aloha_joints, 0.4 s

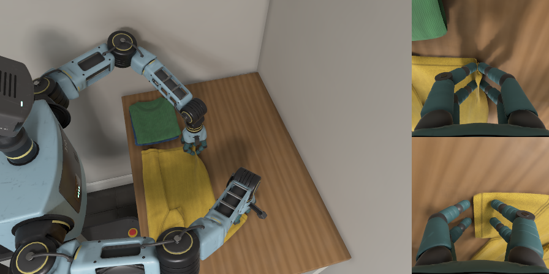R joints 90 17 -115 63 -78 68 13, 568 -114 17, 0 0 -100, -86 -52 0, 34, tips 18 -25 131, 19 25 131, -19 25 131, -19 -25 131. L joints 94 38 -115 95 -88 67 54, 487 172 21, 0 0 -100, 100 -2 0, 0, tips 19 2 132, 19 -13 131, -19 -12 131, -19 4 132. Torso joints 666. Base. Camera 349 -473 1033, 15 55 -82, 97 -26 1
[1.645, 0.667, -2.012, 1.650, -1.541, 1.174, 0.949, 0.00, 0.019, 0.002, 0.132, 0.019, -0.013, 0.131, -0.019, -0.012, 0.131, -0.019, 0.004, 0.132, 1.579, 0.292, -2.004, 1.095, -1.357, 1.192, 0.218, 0.31, 0.018, -0.025, 0.131, 0.019, 0.025, 0.131, -0.019, 0.025, 0.131, -0.019, -0.025, 0.131, 0.666, 0.000, 0.000, 0.000]

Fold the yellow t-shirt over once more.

[1.643, 0.664, -2.011, 1.643, -1.539, 1.173, 0.943, 0.00, 0.018, -0.034, 0.100, 0.019, 0.036, 0.085, -0.019, 0.037, 0.084, -0.019, -0.042, 0.080, 1.571, 0.288, -2.006, 1.089, -1.360, 1.186, 0.217, 0.26, 0.018, -0.019, 0.131, 0.019, 0.021, 0.131, -0.019, 0.021, 0.131, -0.019, -0.020, 0.131, 0.666, 0.000, 0.000, 0.000]
